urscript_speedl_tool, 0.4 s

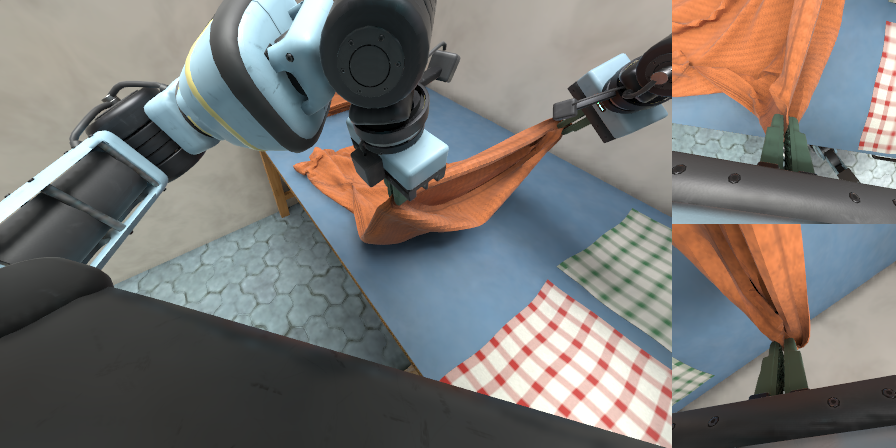R 460 247 415, 28 77 57, -44 -43 79, 4. L 92 244 230, 30 94 17, 50 -1 -87, 4. Base. Head 14 54. Camera 1254, 0 81 58, 100 0 0

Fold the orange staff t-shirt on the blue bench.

speedl(in_tool([-0.021, 0.020, -0.035, -0.02, -0.01, 0.01]), a=5) # right
rq_move(240) # right
speedl(in_tool([0.014, 0.000, -0.041, 0.02, 0.01, 0.01]), a=5) # left
rq_move(239) # left
set_base([0.000, 0.000, 0.000])
set_head([0.00, 0.00])
